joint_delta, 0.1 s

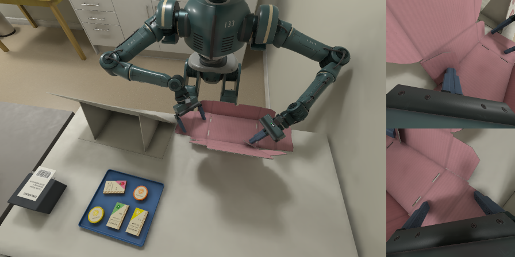R joints 70 43 -95 128 -138 58 48, 396 -42 18, 40 43 -81, 73 -68 0, 108. L joints 48 74 -68 110 111 -32 131, 460 228 37, 40 -68 -61, -87 -50 -1, 0. Torso joints 329. Base. Camera 891 44 738, -54 -10 -83, -16 99 -1

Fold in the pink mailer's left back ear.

R491491490477506494495501 L508492485505446528567501 T499 B500500500
